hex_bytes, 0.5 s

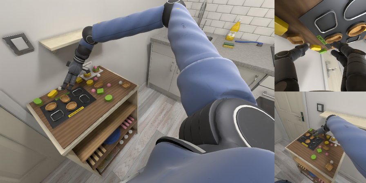R -454 480 537, -57 76 -32, 31 -16 -94, 75, tips 0 -49 176, 15 48 178, -15 48 178. Base. Camera 563, 0 71 70, 100 0 0

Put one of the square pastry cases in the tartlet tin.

7675BB8138C65C18D181E800800800800800800800800800800800800
